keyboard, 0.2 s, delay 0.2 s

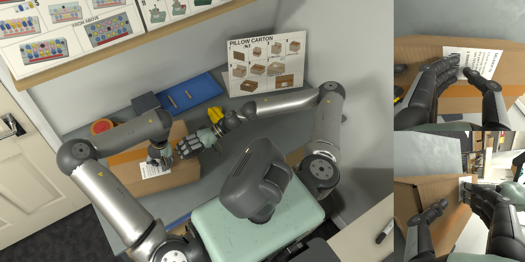R -41 1068 603, -79 47 -38, -42 -88 -21, 47, tips 0 -32 144, 23 33 147, 0 33 147, -23 33 147. L -139 1091 576, -7 100 -1, -96 -7 -28, 9, tips 0 16 145, 23 -8 145, 0 -11 145, -23 -10 146. Camera 1258, 0 83 56, 100 -1 0

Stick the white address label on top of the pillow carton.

R> z18 thumb 0 -1 0 L> a8 s2 z5 index 0 -1 0 middle 0 -2 1 ring 0 -1 0
